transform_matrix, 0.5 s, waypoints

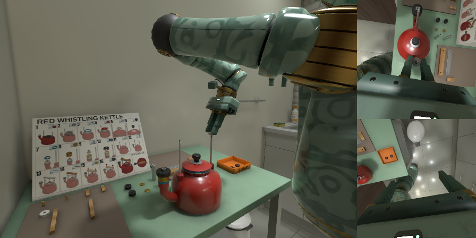R 381 -297 410, 3 1 -100, -1 -100 -1, 110. L 362 170 230, 4 44 -90, 99 -11 -1, 22. Base. Camera -42 570 345, 83 -54 -13, -54 -84 0
right matrix: 1.000 -0.007 0.027 0.381 -0.007 -1.000 0.005 -0.297 0.027 -0.005 -1.000 0.410; gripper: 0.110
left matrix: 0.101 0.994 0.042 0.362 0.891 -0.109 0.441 0.170 0.443 -0.007 -0.897 0.230; gripper: 0.022
base: 0.000 0.000 0.000

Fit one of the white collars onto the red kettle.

left matrix: 0.101 0.994 0.042 0.363 0.891 -0.109 0.441 0.170 0.442 -0.007 -0.897 0.178; gripper: 0.017
